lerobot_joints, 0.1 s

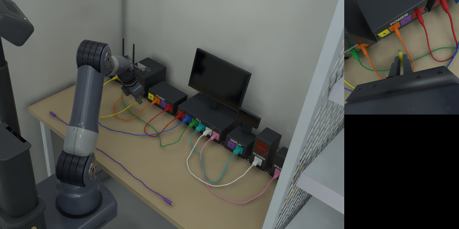R joints -27 35 84 -19 45 51, 555 197 874, 37 -7 -93, -20 -98 0, 10. Torso joints 401. Base. Camera -528 -834 1969, 62 48 -61, 66 -75 8
{"j1.pos": -27.4, "j2.pos": 35.1, "j3.pos": 84.1, "j4.pos": -19.5, "j5.pos": 44.8, "j6.pos": 51.0, "grip.pos": 10, "t1.pos": 400.6, "forward.pos": 0.0, "left.pos": 0.0, "turn_left.pos": 0.0}

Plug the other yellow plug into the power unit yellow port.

{"j1.pos": -25.7, "j2.pos": 39.7, "j3.pos": 78.7, "j4.pos": -14.7, "j5.pos": 42.5, "j6.pos": 37.3, "grip.pos": 0, "t1.pos": 400.6, "forward.pos": 0.2, "left.pos": 0.1, "turn_left.pos": 0.0}
